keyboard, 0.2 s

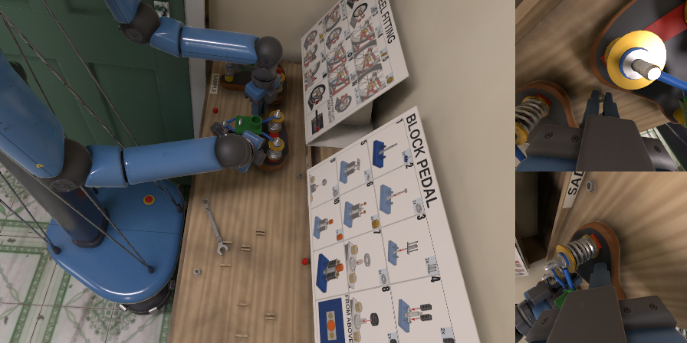R 85 802 556, 35 76 55, -40 65 -65, 0. L 92 818 718, 1 100 0, -70 0 -71, 12. Base. Camera 865, 9 85 52, 99 -11 0

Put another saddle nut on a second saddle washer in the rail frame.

L> d2 r18 s3 q16 x6
